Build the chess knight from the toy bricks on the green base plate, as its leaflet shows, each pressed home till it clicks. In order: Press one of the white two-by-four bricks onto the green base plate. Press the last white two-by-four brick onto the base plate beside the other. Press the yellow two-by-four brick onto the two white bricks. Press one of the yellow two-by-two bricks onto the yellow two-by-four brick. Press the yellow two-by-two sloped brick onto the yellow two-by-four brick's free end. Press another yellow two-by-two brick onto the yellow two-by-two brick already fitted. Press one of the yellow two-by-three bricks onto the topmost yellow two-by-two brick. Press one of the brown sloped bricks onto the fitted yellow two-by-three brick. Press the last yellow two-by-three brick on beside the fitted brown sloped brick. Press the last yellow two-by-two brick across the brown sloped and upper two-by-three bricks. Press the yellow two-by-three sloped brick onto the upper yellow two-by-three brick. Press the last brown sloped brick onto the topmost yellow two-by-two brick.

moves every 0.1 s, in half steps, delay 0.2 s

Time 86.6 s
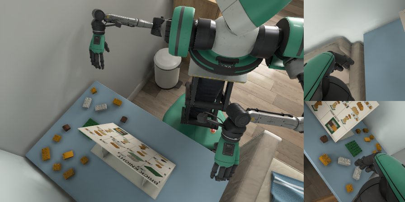C563 R427708423500600500479500402096t515488623i521606624m504606625r487607622l472604602e503693462 L549689284500600500520500598096t515512623i521394624m504394625r487393622l472396602e637662311

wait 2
Ri501500500r500489501l500498501
Ri502500500m501500500r500458494l502476507
Rm502500500r502437467l506446496
Rm502500500r503449447l507439468
Ri501500500r502476456l505461455
Rl501489465
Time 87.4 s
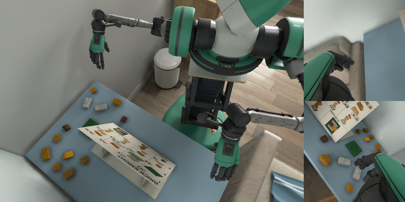C563 R427708423500600500479500402096t515488623i523605624m505606625r488551603l476563606e503693462 L549689284500600500520500598096t515512623i521394624m504394625r487393622l472396602e637662311

Rr500500496l500501483
Rr500500498
R500500498r500501496l501500497
R498500489497498504500
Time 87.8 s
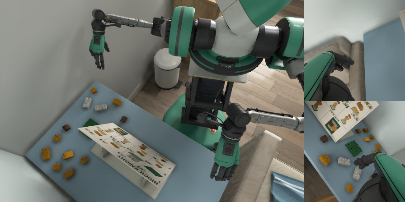C563 R427708423500600500479500402096t515488623i524605624m506606625r490539570l478539562e503693462 L549689284501600500520500598096t515512623i521394624m504394625r487393622l472396602e637662311

R493498476492494509500r500500498e500500500
R488496459485490511500r500500499e500498502
R485494444478488516500e500500500
R484492429473488521500e502502498
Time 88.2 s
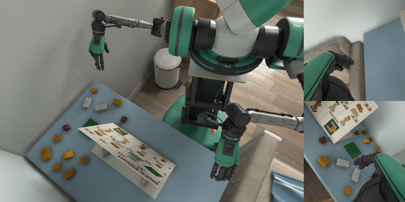C563 R426708419497600496482495402096t515488623i524605624m506606625r490540567l479539560e503693462 L549690284501600500520500598096t515512623i521394624m504394625r487393622l472396602e637662311

R485488415468488524500e505504497
R485480405462488527500e503506496
R487474397457490528500e503506496
R487468395453496527500e505506497
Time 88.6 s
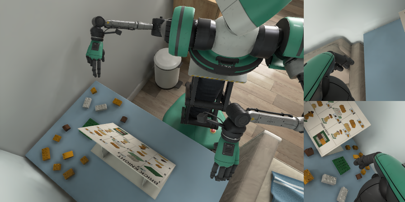C563 R422705402483595475494473404096t515488623i524605624m506606625r490540566l479539560e503693462 L549689284501600500520500598096t515512623i521394624m504394625r487393622l472396602e637662311

R489460398450502526500e507506497
R489458404448508524500e507508495
R487460414449516520500e507508495
R485464427452524515500e507506495
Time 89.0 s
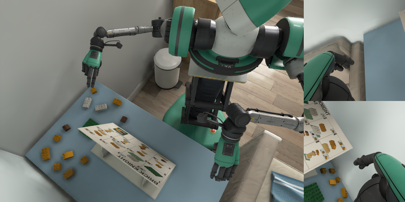C563 R419698379467577445503443418096t515488623i524605624m506606625r490540566l479539560e503694461 L549690284501600500520500598096t515512623i521394624m504394625r487393622l472396602e637662311

R481474443456530507500e508510493
R478486459461536500500e508510493
R476506470471540492500e508510493
R479526481479542483500e509508494
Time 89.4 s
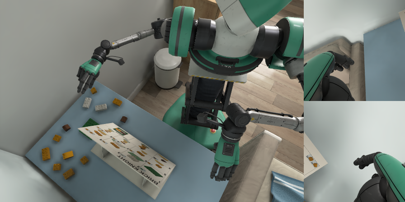C563 R415690364451553431495419441096t515488623i524605624m506606625r490540566l479539560e504695461 L549690284501600500520500598096t515512623i521394624m504394625r487393622l472396602e637662311

R484544490486542479500
R492560498495540474500e509508496
R502570502504536470500e506504499
R511578504511532468500
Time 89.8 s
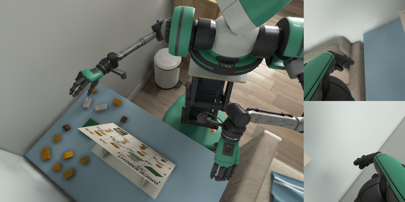C563 R410697361438552441469415458096t515488623i524605624m506606625r490540566l479539560e506697460 L549689284501600500520500598096t515512623i521394624m504394625r487393622l472396602e637662311

R519580506515526468500
R525576507514522470500e504502499
R527568508516518475500e507506497
R527556506515512479500e502502498
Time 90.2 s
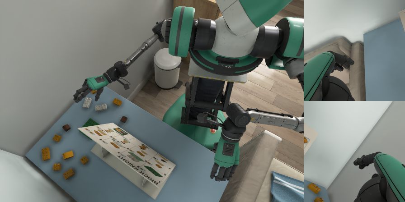C563 R413715363441570460442429461096t515488623i524605624m506606625r490540566l479539560e507697460 L549689284501600500520500598096t515512623i521394624m504394625r487393622l472396602e637662311

R523542505512508482500e500498502
R518528504509504488500e500498502
R510514502504502493500e500498502
Re498498502
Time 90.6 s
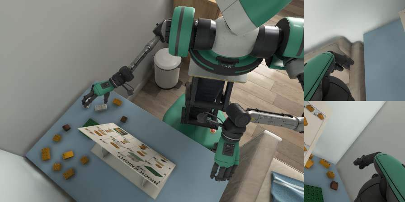C563 R419726365450581471428442461096t515488623i524605624m506606625r490540566l479539560e508698459 L549689284500600500520500598096t515512623i521394624m504394625r487393622l472396602e637662311

hold
hold
hold
R486508509503506495500t500504501i500493501m500496500 L519512506t500496501i500504501m500504500r500505500l500503502
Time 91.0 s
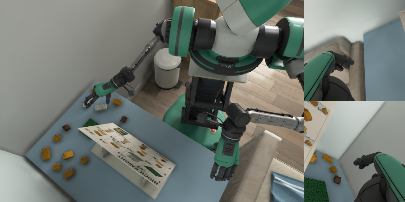C563 R420727365451583472427444461096t515488623i524605624m506606625r490540566l479539560e507697460 L549690284501600500520500598096t515512623i521394624m504394625r487393622l472396602e637662311

R468520518507516487500t500510501i500487501m500490500 L543528511498502502500t500490501i500510501m500510500r500510500l500507504
R447534530512532474500t500511501i500486501m500488500 L570548519496502501500t500489501i500512501m500512500r500512500l500509505
R433542537514546462500t500513500i500489500m500488500 L589564525496502501500t500488500i500512500m500512500r500512500l501509504
R426546540512554453500t500512500i500489500m500488500 L599572527496504501500t500488500i500511500m500512500r500512500l501510504
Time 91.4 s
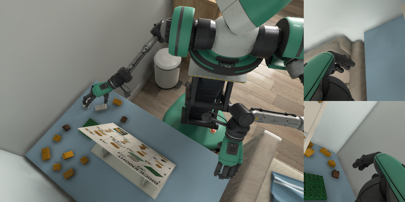C563 R413732369457589482417454468084t515497624i524593626m506597625r490540566l479539560e501698457 L558695286500600498521502598084t515503624i521404626m504403625r488403622l472402606e647665314

R426546542508558453500t500513500i500489500m500488500 L603572528493504503500t500488500i500511500m500512500r500512500l500509502e617510567
R427546544504554454500t500512500i500491500m500488500 L603572528493504503500t500488500i500511500m500512500r500512500l500508501e615498577
R430544543500546459500t500505500m500495500 L602572529493504503500t500494500i500502500m500501500r500505500l500506500
R444534533499532473500t500503500m500495500 L602574529493504503500t501481497i500508499m500504499r500504500l500505500
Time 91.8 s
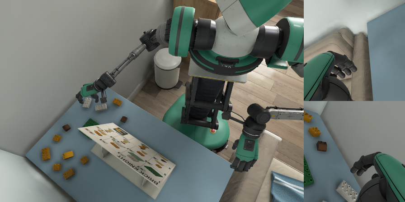C563 R399743379487599499401487502055t515512624i524580626m506582625r490540566l479539560e485702444 L579711291498600493524508597056t515489624i521418626m504418625r488418622l473414609e671668328

R462522525501516486500t500501500i500498500m500498500 L603572527493504503500t500499500i500503500m500504500r500502500
R483510515501506496500t501513499i499492499m500492499r500501498l500500498 L603574528493504503500t500494500i500506500m500504500l500503500
R495502505500502500500t500501500i500499500m500499500r500501500l500500499 L603572528493504503500t499506501i500499500m500502500
Rt500499500i500502500l500500501 L599568527494504501500i500499500
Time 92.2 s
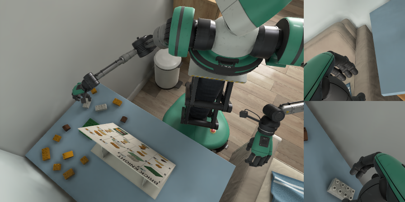C563 R391748384501600500402501517045t515517624i523576625m506577625r490540566l479539559e479702437 L601727297496599487527513595042t515480624i521424625m504422625r488422622l473419609e690663349

Rr500500501l500500501 L591564523496502501500
L571548521
L550530515
L525514505
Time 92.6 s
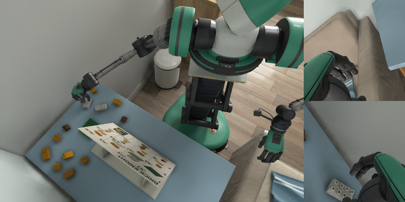C563 R391748384500600500402500518046t515516624i523577625m506577625r490541566l478539560e479702437 L620740302495599484529517594045t515483624i521423625m504422625r488422622l473420609e697653363

L508506502500500500500
hold
hold
hold
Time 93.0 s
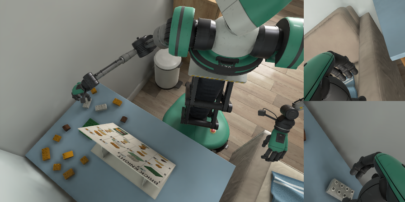C563 R391749384500600500402500518047t515516624i523577625m506577625r490541566l478539560e479702437 L623742303495599484529517594045t515483624i521423625m504422625r488422622l473420609e697652364

hold
hold
L498498498
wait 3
R502524502
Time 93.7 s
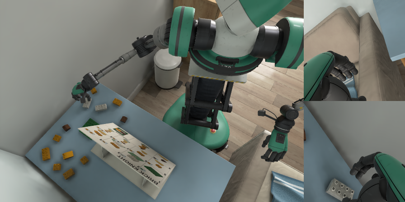C563 R391749384500600500402500518047t515516624i523577625m506577625r490541566l478539560e479702437 L623741302495599484529517594045t515483624i521423625m504422625r488422622l473420609e697652364

R503550507t500504500i500497500m500497500e508504502
R503558507t500509500i500492500m500491500
R500548502t500513500i500488500m500488500
R500528500t500511500i500488500m500488500
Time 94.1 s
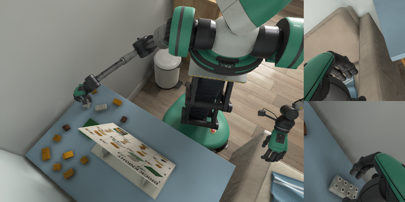C563 R391757385500600500402500518040t515519624i523574625m506574625r490541566l478539560e480703437 L623741302495599484529517594045t515483624i521423625m504422625r488422622l473420609e697652364

Rt500502499i500498499m500498499
Rt501515496i499494498m500494497r500500498l501500498
Rt503530489i498488496m499488494r500500497
Rt504536485i498483494m499483492l501500497
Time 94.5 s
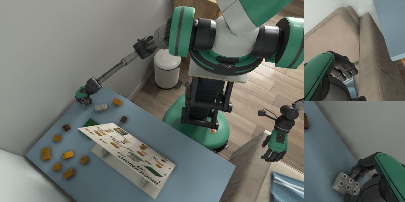C563 R391760385500600500402500518028t515525624i524568625m506568625r490541566l479539559e480704436 L623741302495599484529517594045t515483624i521423625m504422625r488422622l473420609e697652364

Rt504534486r500500497
R500498500t504535486i498481494m500482493r500500497l501500497
R500484500
R501468496500498500500t503535485r500500497l500500498
